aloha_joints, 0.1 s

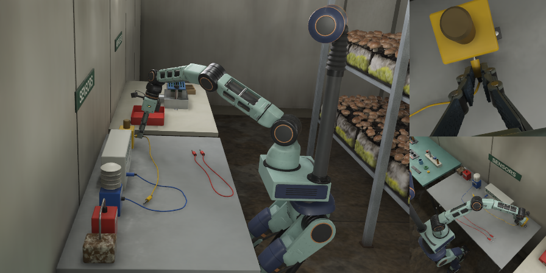R joints 24 59 -33 54 42 66 -56, 612 -410 66, 25 1 -97, 0 -100 0, 14. Torso joints 266. Base. Camera 507 1725 802, -9 -94 -33, -100 7 6
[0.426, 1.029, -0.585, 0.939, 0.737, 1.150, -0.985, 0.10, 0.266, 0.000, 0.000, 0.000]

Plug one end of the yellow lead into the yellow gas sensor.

[0.431, 1.061, -0.579, 0.872, 0.745, 1.153, -0.954, 0.00, 0.266, 0.000, 0.000, 0.000]
